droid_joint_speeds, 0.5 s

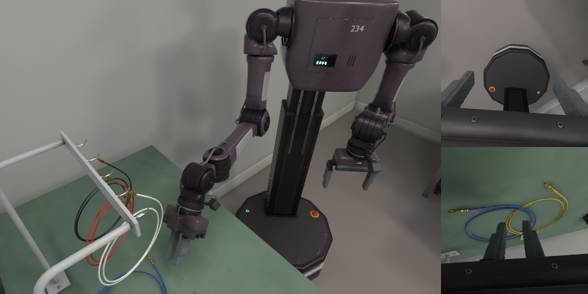R joints 13 -1 24 88 9 -59 7, 602 -434 77, 59 -25 -77, 60 78 20, 22. L joints -4 2 -31 119 -1 -115 32, 356 48 120, 0 0 -100, 0 -100 0, 110. Torso joints 792. Camera 1001 -313 741, -79 -3 -61, -5 100 2

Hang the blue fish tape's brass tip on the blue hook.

[0.20, 0.35, 0.10, -0.67, -0.43, 0.33, -0.27, 0.80, -0.01, 0.00, 0.00, 0.01, 0.00, 0.00, 0.00, 0.00, 0.000]
